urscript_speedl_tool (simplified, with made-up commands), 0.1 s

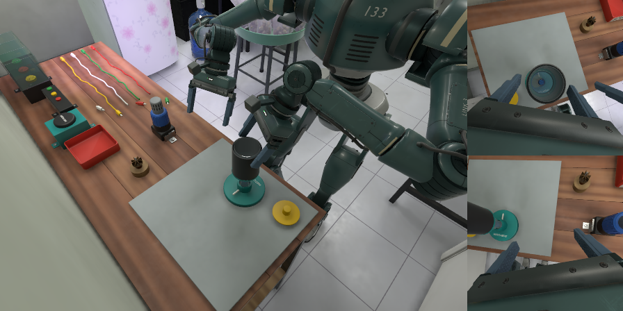R -72 522 585, -21 89 -40, -89 0 46, 110. L 43 488 429, -45 89 -11, -26 -2 96, 92. Base. Camera 683, 0 77 64, 100 -1 0

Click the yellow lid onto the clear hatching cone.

right: speedl(in_tool([0.000, 0.000, 0.000, 0.00, 0.00, 0.00]), a=5)
right: rq_move(0)
left: speedl(in_tool([-0.050, -0.086, -0.132, 0.07, -0.06, -0.07]), a=5)
left: rq_move(135)
set_base([0.000, 0.000, 0.00])
